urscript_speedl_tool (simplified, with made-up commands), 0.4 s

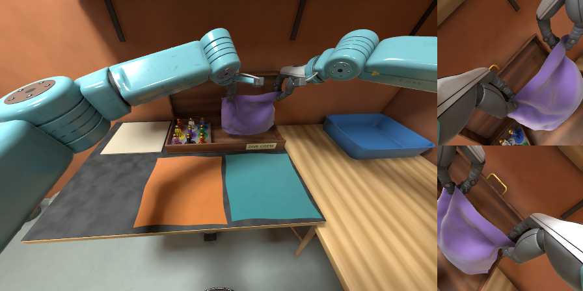R 210 223 492, -8 95 30, -26 -31 91, 0, tips 15 41 122, 22 55 124, 4 56 123. L 41 221 481, 5 95 30, -14 31 -94, 0, tips 15 -40 123, 21 -53 125, 5 -55 124. Base. Head -3 43. Camera 426, 0 68 73, 100 0 0

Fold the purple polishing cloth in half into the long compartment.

right: speedl(in_tool([0.001, -0.005, 0.001, 0.00, 0.00, 0.00]), a=5)
right: rq_move(255)
right: set_thumb([0.000, 0.000, 0.000])
right: set_index([0.000, 0.000, 0.000])
right: set_middle([0.000, 0.000, 0.000])
left: speedl(in_tool([-0.002, 0.006, 0.001, 0.00, 0.00, 0.00]), a=5)
left: rq_move(255)
left: set_thumb([0.000, 0.000, 0.000])
left: set_index([0.000, 0.000, 0.000])
left: set_middle([0.000, 0.000, 0.000])
set_base([0.000, 0.000, 0.000])
set_head([0.00, 0.00])
